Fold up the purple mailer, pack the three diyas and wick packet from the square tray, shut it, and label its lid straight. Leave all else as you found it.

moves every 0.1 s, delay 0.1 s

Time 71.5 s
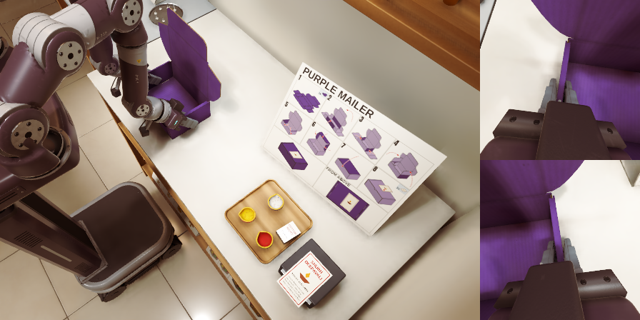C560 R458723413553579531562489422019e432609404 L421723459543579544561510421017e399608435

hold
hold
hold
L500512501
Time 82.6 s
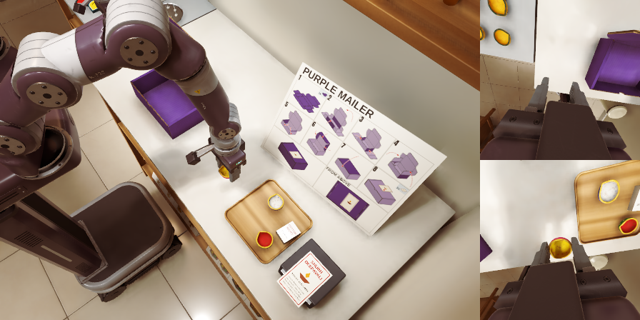C560 R486702360501600500562499421044e456580356 L395688476500600500562500422044e371569453

R472496547
R472498547500499500500
R472499546
R472499547
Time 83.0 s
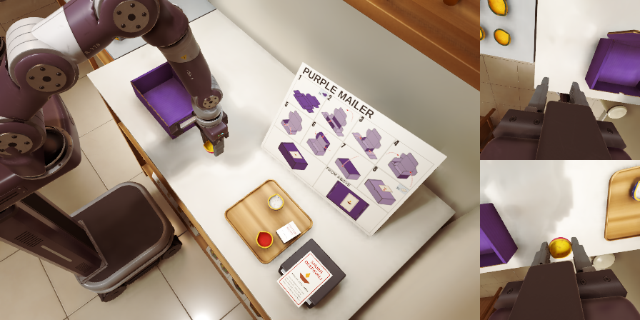C560 R475701380501600499562499422044e449579370 L395688476500600500562500422044e371569453

R472499546
R473499546e483500533 Le499501500
R473499546
R473500546
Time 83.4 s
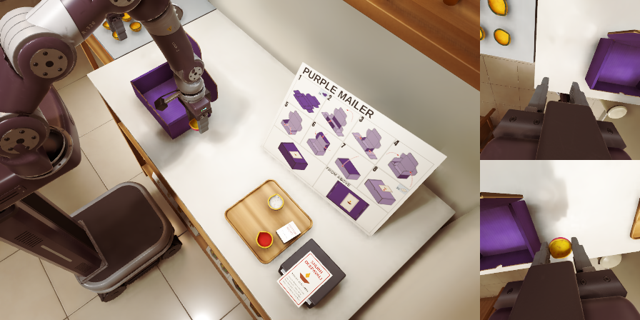C560 R463700399501600499562499422044e441579384 L395688476500600500562500422044e371569452

R473500546
R472499547
R472499547
R473499546
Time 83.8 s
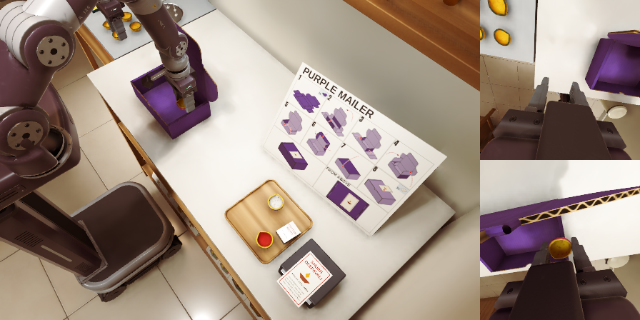C560 R452701418501600499562499422044e431581396 L395688476500600500562500422044e371569452

R473499546
R473500546
R473502546
R474507545
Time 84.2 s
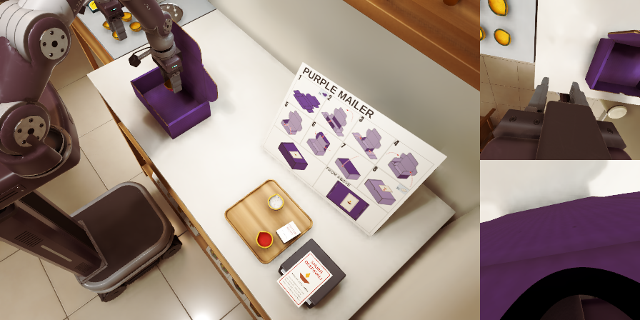C560 R440701438501600500562499422044e421586405 L395688476500600500562500422044e371569452

R479521535
R485537524
R493548512
R498548504
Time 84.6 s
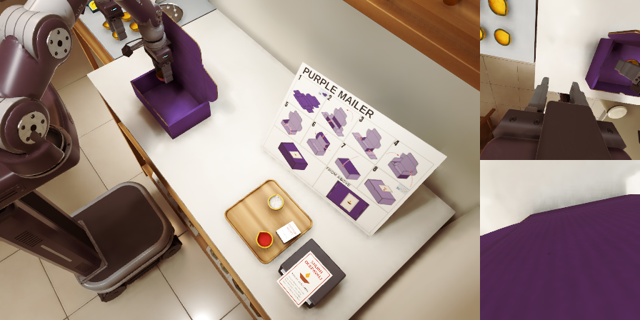C560 R432712451500600499562499422044e417602412 L395688477500600500562500422044e371569452

R500535499
R500519498501500500510
R500507499
hold
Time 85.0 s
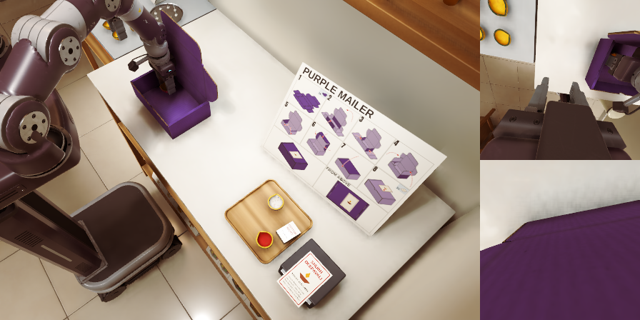C560 R433725452500600500562500422054e418611414 L395688476500600500562500421044e371569452

hold
R499495499
R499476499
R500456498
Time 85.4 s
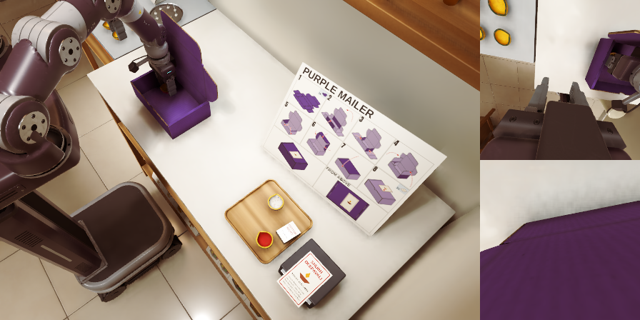C560 R432724451500600500562500422054e417607413 L395688477500600500562500422044e371569452

R504447493
R508450484
R516464470
R523480458499500500503
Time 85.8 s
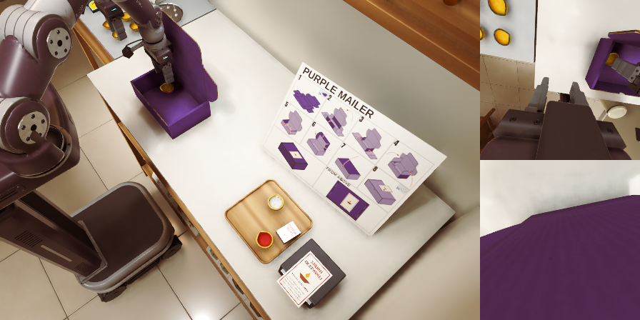C560 R435703448501600501562500422054e419589407 L395688476500600500562500422044e371569452

R527492451
R527497450
R526499450
R527499449
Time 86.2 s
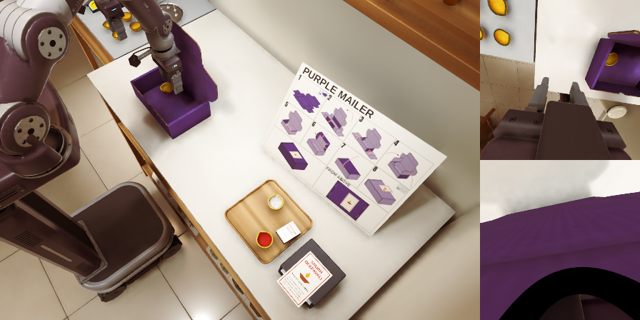C560 R446701428500600501562500422057e428582397 L395688476500600500562500422044e371569452

R527499450
R527499450500500500503
R528499449
R527500450
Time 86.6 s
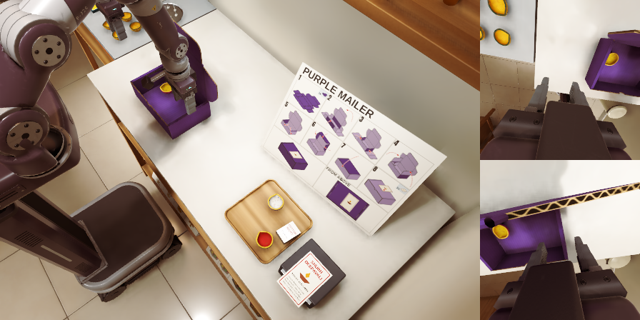C560 R458700408500600501562501422060e439579386 L395688476500600500562500422044e371569452

R527500450
R527500450
R529500452
R532501453499500500503
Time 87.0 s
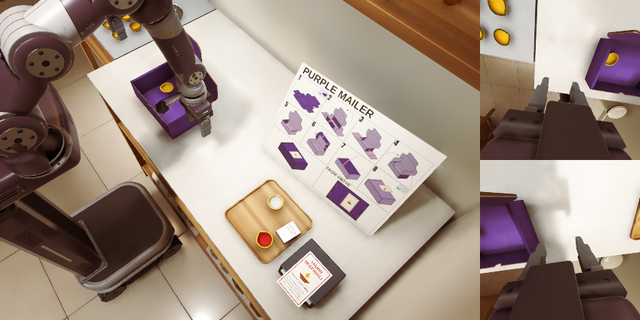C560 R470701387500600501562501422060e448579372 L395688476500600500562500422044e371569452

R536504457
R540506461499500499503
R542507463
R543508464
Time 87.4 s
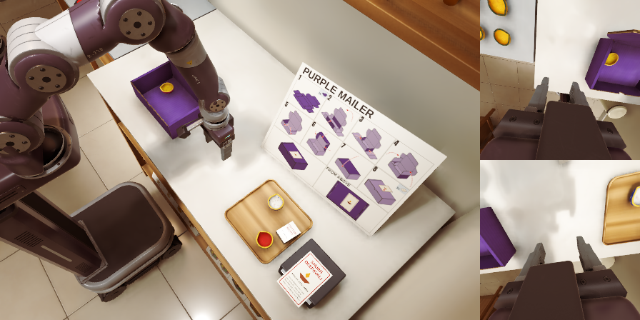C560 R485703370500600501562501422065e457584360 L395688476500600500562500422044e371569452

R544508464
R543508465
R543508465
R543508465500500499503
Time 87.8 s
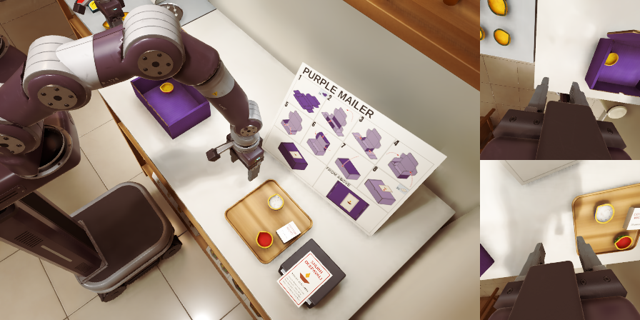C560 R504706356500600500562501422065e465594349 L395688476500600500562500422044e371569452

R543508465
R540507467
R525504479
R510501491
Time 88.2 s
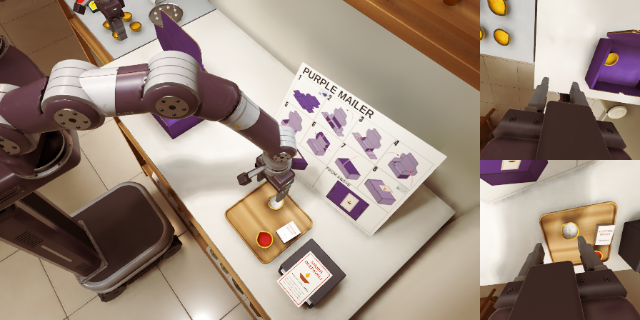C560 R521710342499600501562501422068e469607341 L396688476500600500562500422044e371569452

hold
hold
hold
hold
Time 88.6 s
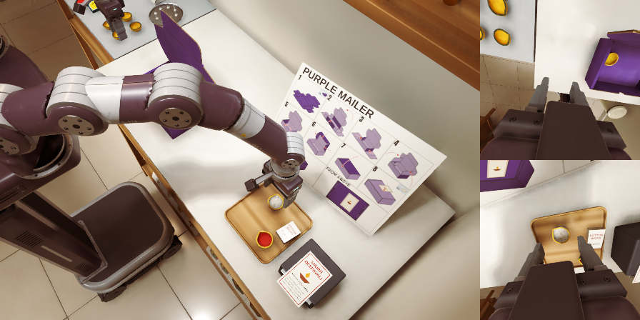C560 R522710342500600500562500422068e469607341 L395688476500600500562500422044e371569452

hold
hold
R498512499
R498524498
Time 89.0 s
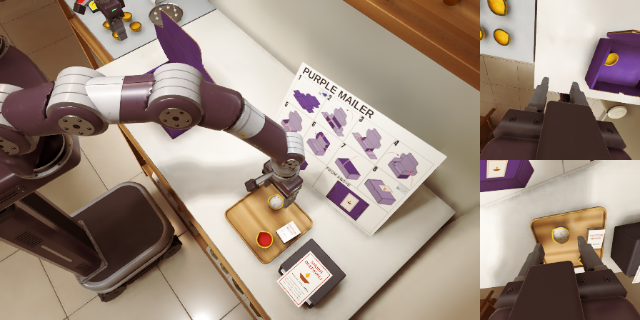C560 R522710341500600500562500422068e470608341 L396688476500600500562500422044e371569452

R498531497
R499529498499500500500
R499521499
R499511500
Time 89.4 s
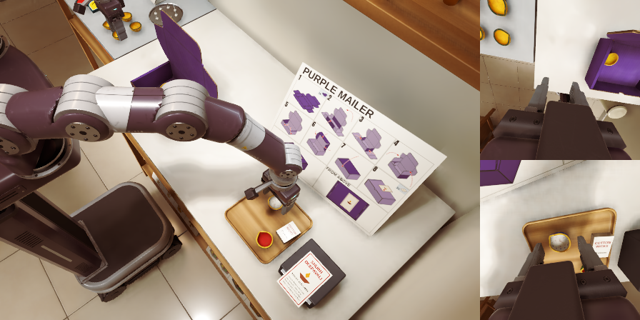C560 R522723340499600500562500422068e471620341 L396688476500600500562500422044e371569452

hold
hold
hold
R498499501500500500474
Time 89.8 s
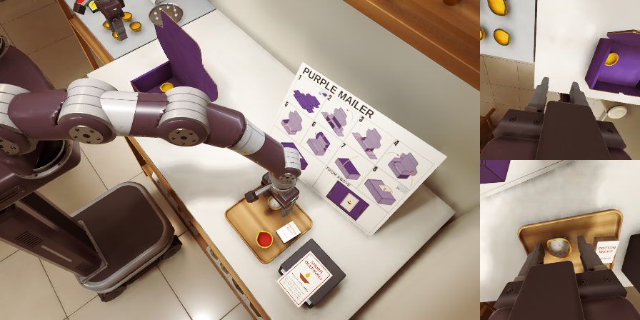C560 R522725340500600499562500422068e471620341 L395688476500600500562500422044e371569452

hold
R499499500
hold
R499497500
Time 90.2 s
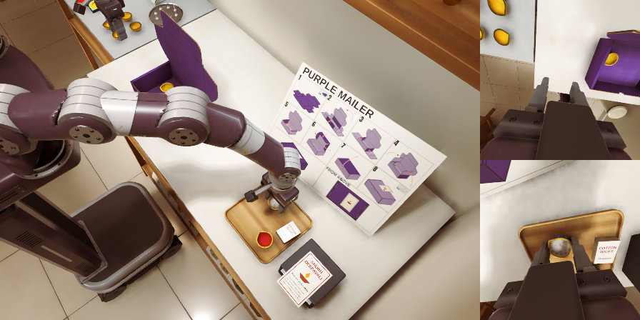C560 R522725341500600499562500422045e471621341 L396688476500600500562500422044e371569452

R499492500500500500496
R499484500
R498470500
R498462500
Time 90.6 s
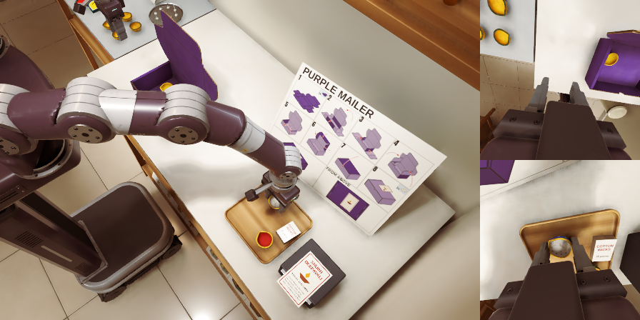C560 R522721340500600499562500422045e470614341 L396688476500600500562500422044e371569452

R499472501
hold
R499498500
hold
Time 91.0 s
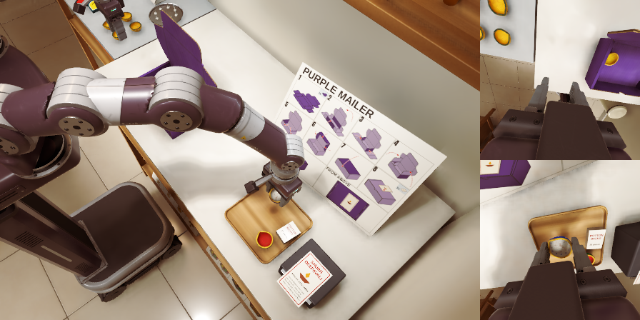C560 R522712341500600499562500422045e470609341 L395688476500600500562500422044e371569452

R496497502
R483492514
R469485527
R461481534
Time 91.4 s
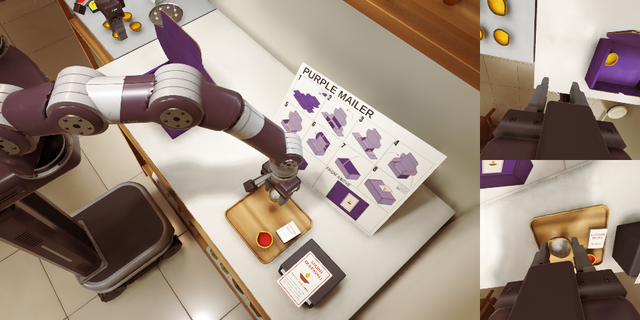C560 R518710344500600499562500422045e468601344 L396688476500600500562500422044e371569452

R460481535
R461483535
R462486536
R464489538
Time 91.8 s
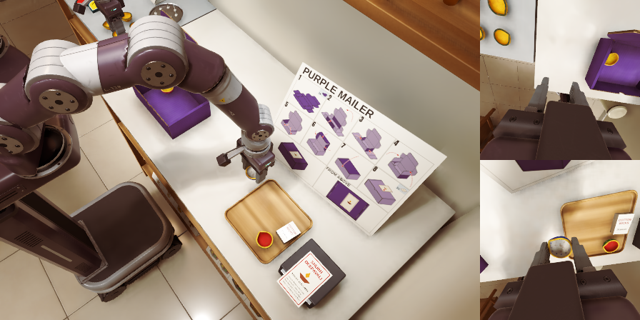C560 R502703359501600499562499422045e461588354 L395688476500600500562500422044e371569452

R465493540
R466496543
R467498543
R468499544
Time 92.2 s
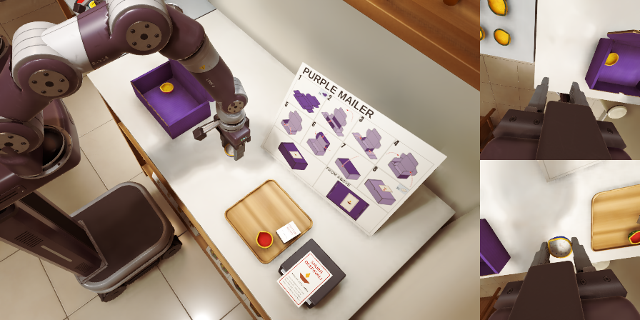C560 R488701376500600499562499422045e454583366 L395688476500600500562500422044e371569452

R468499543
R469499543
R469499543
R468500544
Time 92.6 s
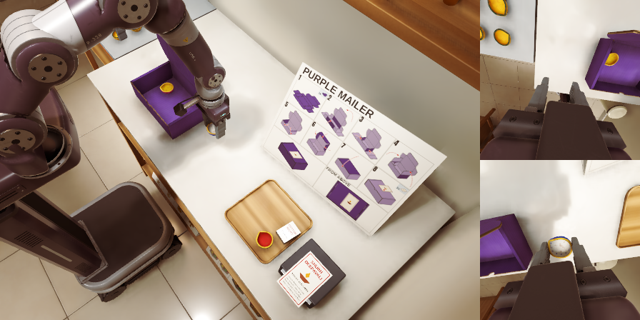C560 R475701394500600499562499422045e446582378 L395688476500600500562500422044e371569452

R468500544
R469500543
R469499543500500500500
R469499544
